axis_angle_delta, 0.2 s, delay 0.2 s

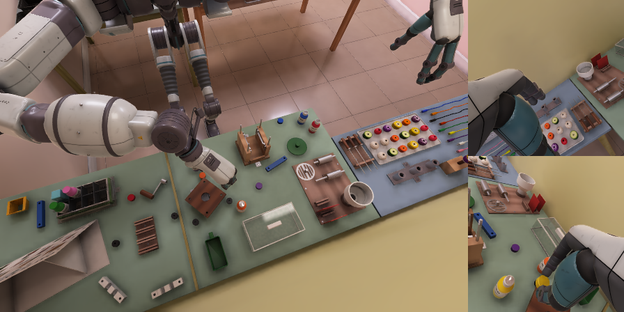R 735 35 118, 1 -1 -100, 75 66 0, 8, tips 21 38 153, 23 78 155, 9 55 79. L 598 659 324, 0 0 -100, -100 0 0, 119, tips 22 14 152, 30 -130 154, 6 -130 154. Base. Camera 957 14 767, -41 12 -91, 27 96 0

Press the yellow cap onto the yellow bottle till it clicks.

right position: -4.5 3.3 -1.7; rotation: 0.03 0.06 1.00 10.2; gripper: 0.0; thumb: 0.1 0.9 -0.2; index: 0.1 -0.9 -0.2; middle: 0.0 0.0 0.0
left position: 0.0 0.0 0.0
base: 0.0 0.0 0.0
